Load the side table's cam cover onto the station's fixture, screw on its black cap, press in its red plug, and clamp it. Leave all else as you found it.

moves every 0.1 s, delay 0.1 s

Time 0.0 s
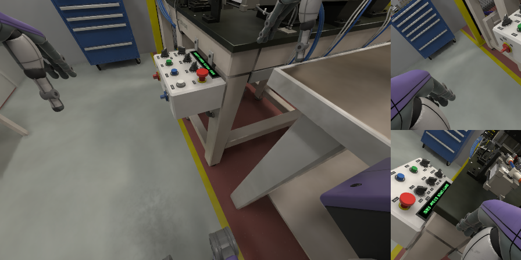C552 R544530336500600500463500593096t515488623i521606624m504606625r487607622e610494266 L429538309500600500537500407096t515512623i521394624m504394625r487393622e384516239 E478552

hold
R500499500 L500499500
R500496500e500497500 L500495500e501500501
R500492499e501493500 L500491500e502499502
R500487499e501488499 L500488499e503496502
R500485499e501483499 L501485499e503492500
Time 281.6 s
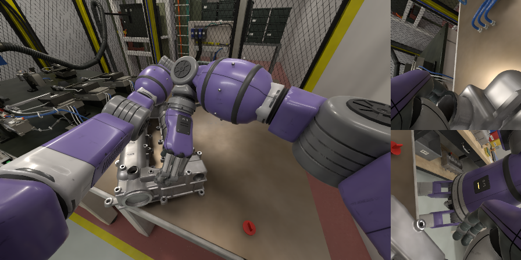C539 R477570301447584488529505405064t514507624i521586626m504587625r487587621e544529281 L442579410456589487527500404062t520491625i522414626m504414626r487415622e451548321 E526539

R499501500 L500500499t500505499i500495500m500495499r500495500
Lt498510500i500489500m500489499r500489499
Lt497513499i499485499m500486499r501486499
Lt496511500i499491500m500489500r501489500
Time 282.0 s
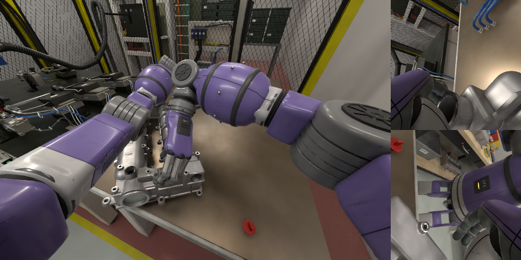C539 R477570301446583487530505405064t514507624i521586626m504587625r487587621e544531281 L442579410456589487527500404079t519498624i522404626m504405626r487406621e451548321 E526539

Lt497505500i499496500m500496500r500495500
R500500501 Li500501500m500501500r500501500
Li500503500m500503500r500503500
R500500501 Li500502500
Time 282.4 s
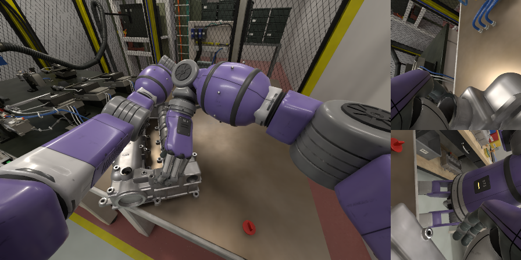C539 R477570301446583487530505405064t514507624i521586626m504587625r487587621e543531281 L442579410456589487527500404091t515506624i521400626m504399626r488399621e451548321 E526539

Li500498499
hold
hold
R500498500 L500498500
Re502498501 Le500502502
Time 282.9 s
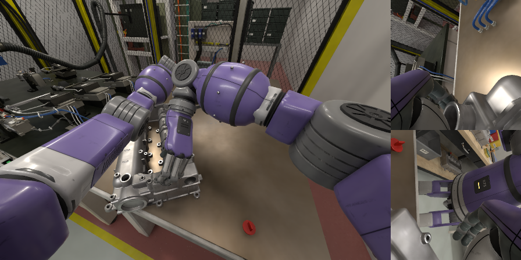C539 R477570302446583487530505405064t514507624i521586626m504587625r487587621e543531281 L442579410456589487527500404088t515506624i521404627m504400626r488400621e451548321 E526539

Re503502502 Le499508503
Re503507503 L500500500e498513504
Re503509503 Le498514505
R500499500e502510503 Le499513505
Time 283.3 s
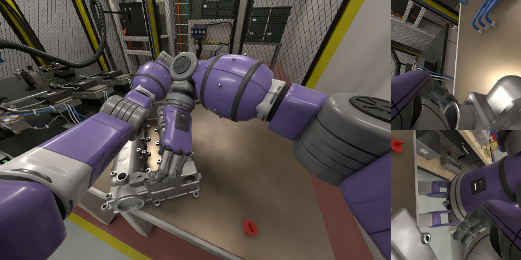C539 R476565300446583487530505405064t514507624i521586626m504587625r487587621e543527280 L442574409456589487527500404088t515506624i521404627m504400626r488400621e450546321 E526539

Re502509503 L500499500e500512504
R500500500e501508502 L500500500e500509504
Re501506501 Le500507503
hold
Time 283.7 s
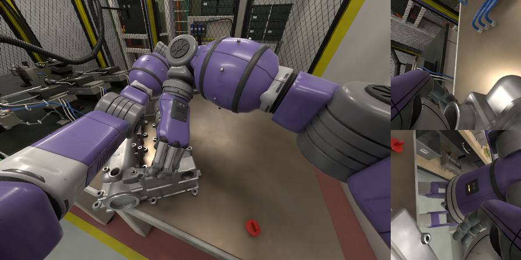C539 R475558298446583487530505405064t514507624i521586626m504587625r487587621e543524279 L441567407456589487527500404088t515506624i521404627m504400626r488400621e449545321 E526539

hold
hold
hold
hold
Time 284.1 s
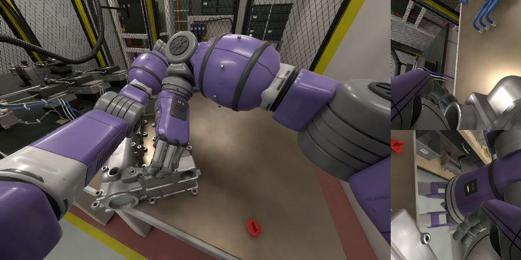C539 R475558298446583487530505405064t514507624i521586626m504587625r487587621e543524279 L441567407456589487527500404088t515506624i521404627m504400626r488400621e449545321 E526539

hold
R501501500500501500500 L504501500 B500500502
R504500499500502500500 L510501501500501500500 B501501506
R509500498500502500500 L517500501500502500500 B501502510
R512500498500503500500 L522500501500503500500 B501503514
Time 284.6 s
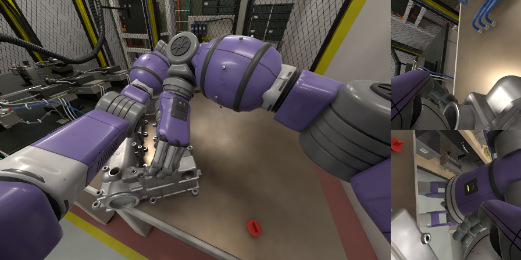C539 R476558298446583488529505404064t514507624i521586626m504587625r487587621e544524279 L443567407456589488527500404088t515506624i521404627m504401626r488400621e450545321 E526539

R513500498500504500500 L526500501500504500500 B502503518
R514500497500504500500 L529499501500504500500 B502504520
R515500497500503500500 L530500501500504500500 B502504520
R514500497500503500500 L528500500500503500500 B502504518
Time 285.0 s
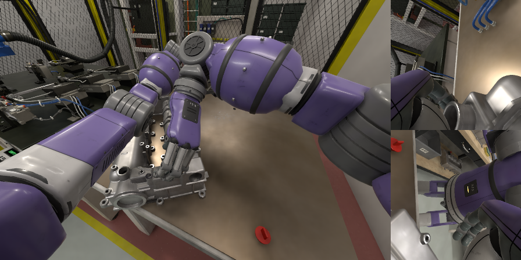C539 R481558297445583491524505403064t514507624i521586626m504587625r488587621e552525278 L453567408455589490522500402088t515506624i521404627m504401626r488400621e456543321 E526539

R511500497500503500500 L523500500500503500500 B502503516
R509500498e512497496 L518500500 B501502512
R506500498499501500500 L511501500500502500500 B501501508
hold
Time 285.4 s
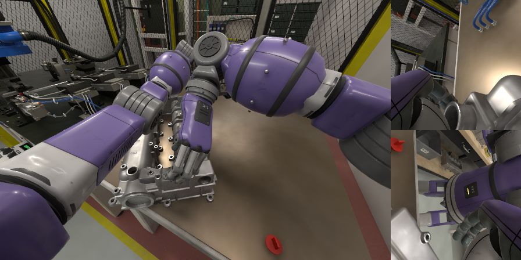C539 R486558296445583493520505402064t514507624i521586626m504587625r488587621e558525276 L463567408454589491518500402088t515506624i521404627m504400626r488400621e462541320 E526539

L501499500
hold
hold
hold
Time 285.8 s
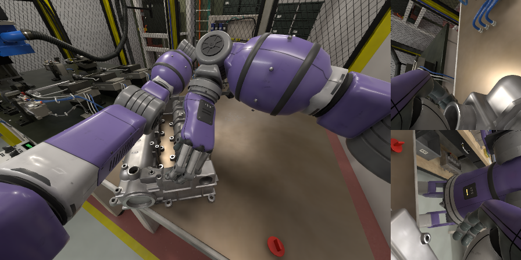C539 R487557296445583493520504402064t514507624i521586626m504587625r488587621e558524276 L464566408454589492517500401088t515506624i521404627m504400626r488400621e462541320 E526539

R494503499501501498500e496495501 L497501501500500497500
R488506499501502495500e488491503 L493502501501500494500
R482509498501502492500e483492503 L489503501502500492500
R480511498502502492500 L488504501502500492500
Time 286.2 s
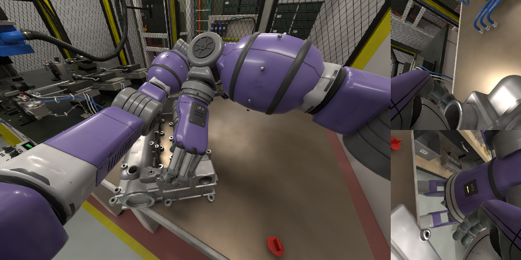C539 R483559295449586494518504402064t515507624i521586626m504587625r488587621e556523277 L463567408459591493517500401088t515506624i521404627m504401626r488400621e460543320 E526539

R483516498502502493500 L491510501501500494500
R488519500501502495500 L495513501500500496500
R494523500 L499517500
R498523500e499508501 L500516500
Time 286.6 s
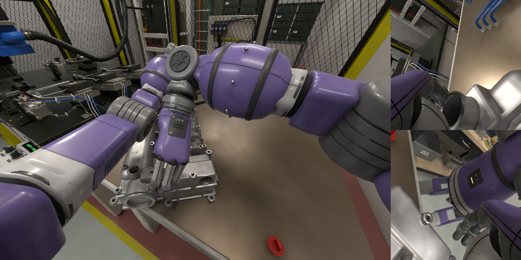C539 R477566295457590497516505401064t515507624i521586626m504587625r488587621e549523278 L460571408467594494517500401088t515506624i521404627m504400626r488400621e455547320 E526539

R500521500e502507500 L500513499
R501517500 L500510499
R500513500 L500509500
R500508500 L500506500i500495498
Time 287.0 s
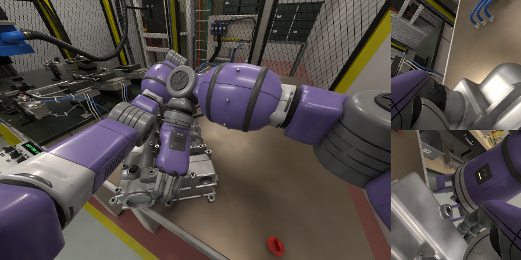C539 R477574295457590497516505401064t515507624i521586626m504587625r488587621e549526279 L460576408467594494517500401089t515506624i521404627m504401626r488400621e454551319 E526539

R500504500 Li501495497
Lt500497501i500493498r500502500
Lt500489502i500501500m500503500r499500500
Lt500501500i500502500m500501500r500499500
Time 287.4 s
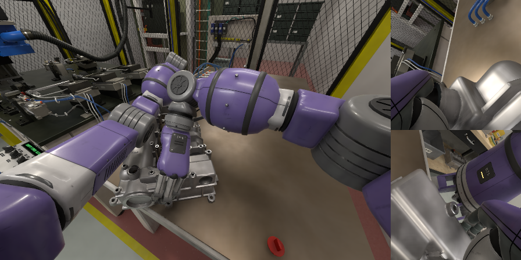C539 R477576295457590497516505401064t515507624i521586626m504587625r488587621e549528279 L460577408467594494517500401090t515504625i521397625m504401626r488401621e454552319 E526539

Rt500504500i500499500m500497500r500497500 Lm500502500r500503500
Rt500506500i500497500m500495500r500495500 Li500503500m500504500r500505500
Rm500495500r500495500 Li500504500r500505500
Rt500505500i500497500m500495500r500495500 Li500504500m500504500r500506500
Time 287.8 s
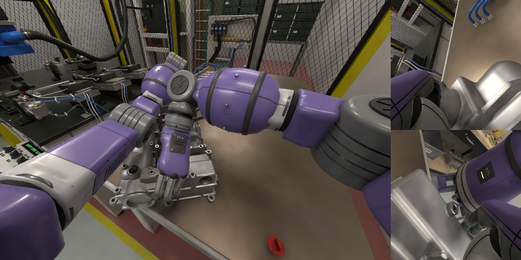C539 R477576295457590497516505401058t515511624i521585626m504583625r488583621e549528279 L460577408467594494517500401087t515506625i521403626m504405626r487405621e454552319 E526539

Rt500504500i500496500m500495500r500495500 Li500504500m500505500r500505500
Rt500504500m500495500r500495500 Li500504500m500505500r500505500
Rt500504500i500496500m500495500r500495500 Li500504500m500505500r500505500
Rt500504500i500495500m500495500r500495500 Li500504500m500505500r500505500
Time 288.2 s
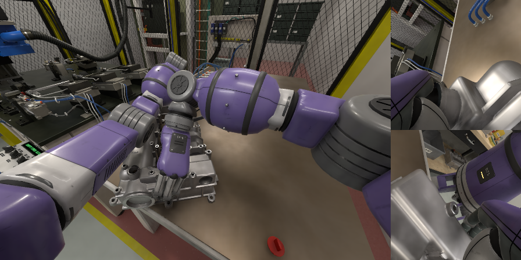C539 R477576295457590497516505401048t515516624i521580626m504577625r488577622e549528279 L460577408467594494517500401082t515506625i521408626m504410626r487411621e454552319 E526539

Rt500504500i500495500m500495500r500495500 Li500504500m500505500r500505500
Rt500504500i500494500m500495500r500495500 Li500504500m500505500r500505500
Rt500504500i500494500m500500499r500495500 Li500504500m500505500r500505500
Rt500504500i500493499m500501499r500495500 Li500504500m500500499r500500501
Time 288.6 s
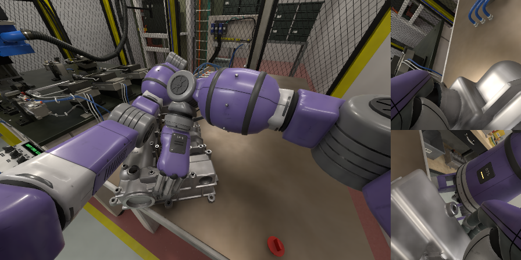C539 R477576295457590497516505401038t515521624i521574626m504573626r488571622e549528279 L460577408467594494517500401077t515506625i521413626m504416626r487416621e454552319 E526539

Rt500499500i500498500m500499500 Li500504500r500499500
Rt501516496i500489497m500493498 Li500504500
Rt503533488i500479494m500488497r500495499 Lt500492502m500503500r500501500
Rt505545480i499472490m500485495r500493498 Lt500472502i500514498m500508499r500504500
Rt505543480 Lt502454498i500524496m500513498r500506499
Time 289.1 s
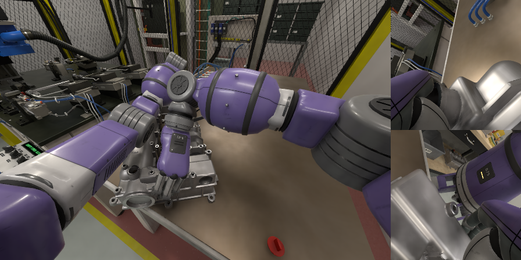C539 R477576295457590497516505401033t515524624i521572625m504572625r487568622e549528279 L460577408467594494517500401071t515502626i521417626m504416625r487416622e454552319 E526539

Rt505544480i499472490m501485495r501492498 L500501500500500500500t502455495i499529494m500516497r501509499
R500500500 Lt502461492i499530493m500518496
Lr501509499
hold
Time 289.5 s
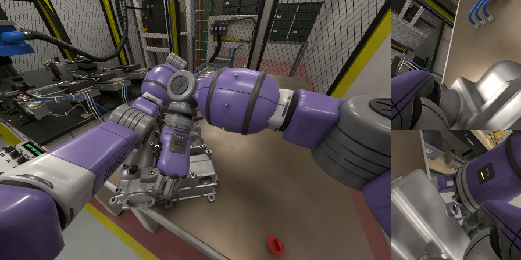C539 R477576295457590497516505401033t515524624i521571625m504572625r487568622e549528279 L460578408466594496516501401058t515491626i520418625m504418625r488417622e454553319 E526539

Lt502461493r500509499
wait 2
Rt502524493i500485497m500492498r500496499
Rt501500500i500499500m500499500r500499500
Rt500499500i500501500m500501500r500501500
Rt500499500i500501500m500501500r500502500
Rt500499500i500502500m500502500r500503500
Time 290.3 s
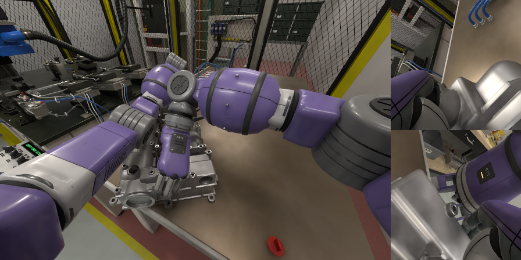C539 R477576295457590497516505401037t515521624i521574626m504574625r487569622e549528279 L460578408466594495516501401058t515492626i520419625m504418625r487418621e454552319 E526539

Rt500498500i500502500m500502500r500504500
Rt500490500i500508500m500509500r500510500
Rt500492500i500506500m500507500
Rt500496500i500503500m500503500
Ri500498500m500498500
